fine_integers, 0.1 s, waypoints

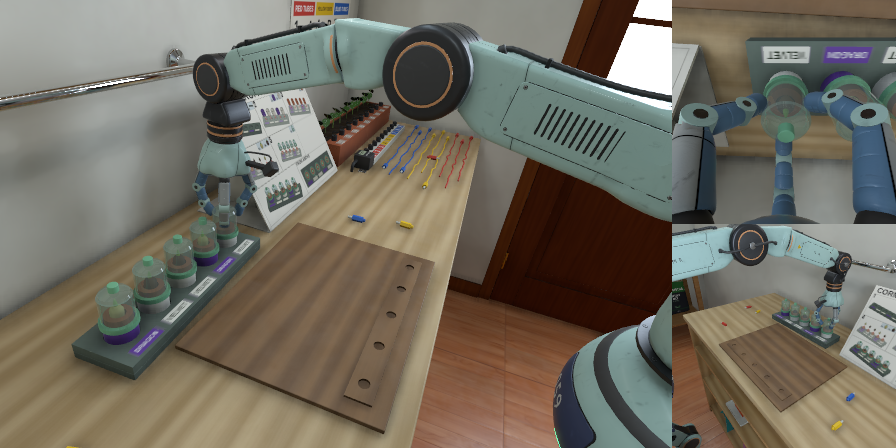R 686 -130 90, 3 -1 -100, 46 89 1, 40, tips 0 -26 146, 25 15 146, -25 14 146. Base. Camera 279 454 481, 26 -83 -49, -93 -35 11
68574,-13040,8979,7328,30191,25,4030,0,-2617,14604,2518,1498,14565,-2516,1438,14570,0,0,0

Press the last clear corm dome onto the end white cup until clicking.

68551,-13051,10728,7348,30285,90,7055,0,-4412,14618,3970,2296,14571,-4004,2337,14583,24,48,3
